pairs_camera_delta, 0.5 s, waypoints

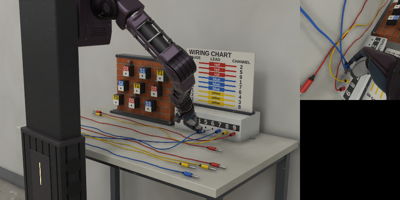R 207 126 1788, 76 63 15, -34 19 92, 3, tips 12 28 104, 13 49 105, 6 38 53, -8 36 47, -18 35 43. Base. Camera 561, 0 -98 -22

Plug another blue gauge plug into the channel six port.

position x=+22 y=+5 z=+46 rotation rx=-9.7 ry=-25.1 rz=-5.8 grip=-3 thumb thumb_x=+1 thumb_y=+13 thumb_z=-5 index index_x=+2 index_y=-13 index_z=-5 middle middle_x=+0 middle_y=+0 middle_z=+0 ring ring_x=+0 ring_y=+0 ring_z=+0 little little_x=+0 little_y=+0 little_z=+0 | base forward=+0 left=+0 turn_left=+0.0
